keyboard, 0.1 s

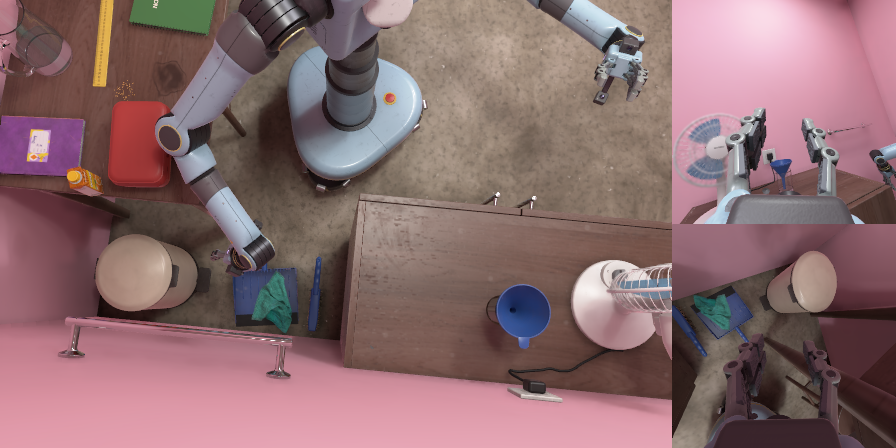R -300 1415 96, -51 86 -4, -80 -45 40, 50. L 558 973 414, -42 -60 -68, -90 20 38, 48. Camera 2055, 0 99 14, 100 0 0

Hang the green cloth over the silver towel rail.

R> d10 f21 s2 i1 l2
